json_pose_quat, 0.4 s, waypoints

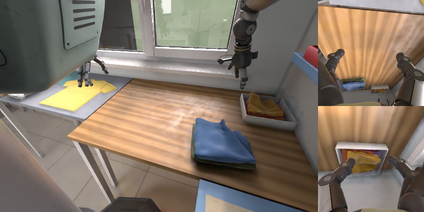R 490 -572 168, 13 -23 -97, 99 -6 14, 66, tips 0 -42 145, 23 103 129, 0 41 147, -23 98 133. L 513 120 191, 1 -23 -97, 96 -28 8, 108, tips 0 63 146, 23 -103 129, 0 -63 147, -23 -103 129. Base. Camera -160 -244 482, 81 8 -58, 6 -100 -5
{"right": {"position": [0.490, -0.572, 0.168], "rotation": [0.128, 0.727, 0.673, -0.032], "gripper": 0.066, "thumb": [0.000, -0.042, 0.145], "index": [0.023, 0.103, 0.129], "middle": [0.000, 0.041, 0.147], "ring": [-0.023, 0.098, 0.133]}, "left": {"position": [0.513, 0.120, 0.191], "rotation": [0.095, 0.798, 0.592, -0.064], "gripper": 0.108, "thumb": [0.000, 0.063, 0.146], "index": [0.023, -0.103, 0.129], "middle": [0.000, -0.063, 0.147], "ring": [-0.023, -0.103, 0.129]}, "base": [0.000, 0.000, 0.000]}

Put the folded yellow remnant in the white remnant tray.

{"right": {"position": [0.489, -0.511, 0.178], "rotation": [0.129, 0.687, 0.715, -0.017], "gripper": 0.101, "thumb": [0.000, -0.061, 0.145], "middle": [0.000, 0.060, 0.147], "ring": [-0.023, 0.103, 0.129]}, "left": {"position": [0.495, 0.127, 0.217], "rotation": [0.119, 0.792, 0.590, -0.099], "gripper": 0.126, "thumb": [0.000, 0.075, 0.146], "index": [0.023, -0.102, 0.129], "middle": [0.000, -0.074, 0.147], "ring": [-0.023, -0.102, 0.129]}}
